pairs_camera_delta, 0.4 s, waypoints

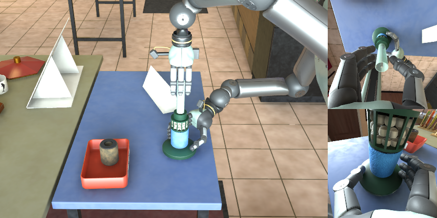R 64 107 1321, -64 63 -45, -77 -48 42, 82, tips 0 -51 145, 23 49 147, 0 49 147, -23 48 147. L 53 -72 1200, 0 85 53, 3 -53 85, 34, tips 0 26 145, 23 -24 147, 0 -25 147, -23 -24 146. Base. Camera 822, 0 -85 -52

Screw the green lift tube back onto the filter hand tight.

R: position x=+2 y=+9 z=+5 rotation rx=+0.6 ry=+0.3 rz=-0.7 grip=+2 thumb thumb_x=+0 thumb_y=-2 thumb_z=+1 index index_x=+0 index_y=+0 index_z=+0 middle middle_x=+0 middle_y=+0 middle_z=+0 ring ring_x=+0 ring_y=-6 ring_z=+0 | L: position x=-2 y=+0 z=+0 rotation rx=+0.4 ry=-33.6 rz=-20.6 grip=-9 thumb thumb_x=+0 thumb_y=-6 thumb_z=+0 index index_x=+0 index_y=+5 index_z=+0 middle middle_x=+0 middle_y=+6 middle_z=+0 ring ring_x=+0 ring_y=+5 ring_z=+0 | base forward=+0 left=+0 turn_left=+0.0
